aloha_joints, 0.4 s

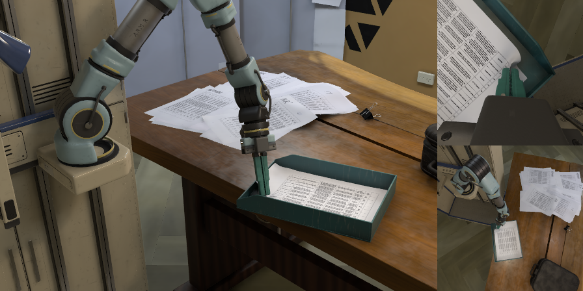R joints 18 34 -7 126 -48 30 137, 494 -388 782, -19 -39 -90, -90 44 0, 2. Torso joints 595. Camera -365 -1265 1520, 57 69 -44, 76 -65 -4
[0.309, 0.602, -0.116, 2.204, -0.842, 0.524, 2.399, 0.02, 0.595]

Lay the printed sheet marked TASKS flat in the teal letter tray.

[0.302, 0.623, -0.129, 2.195, -0.854, 0.508, 2.411, 0.07, 0.595]
